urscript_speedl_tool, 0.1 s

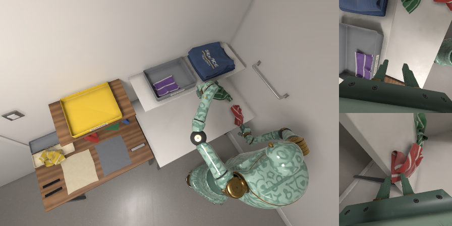R 830 1594 568, -4 53 85, -2 -85 53, 27. L 288 1056 602, -6 94 35, 44 34 -83, 39. Base. Camera 2344, 7 92 39, 100 -7 0

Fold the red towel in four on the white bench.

speedl(in_tool([0.001, 0.009, 0.003, 0.00, -0.07, 0.04]), a=5) # right
rq_move(208) # right
speedl(in_tool([0.000, 0.000, 0.000, 0.00, 0.00, 0.00]), a=5) # left
rq_move(164) # left
set_base([0.000, 0.000, 0.00])
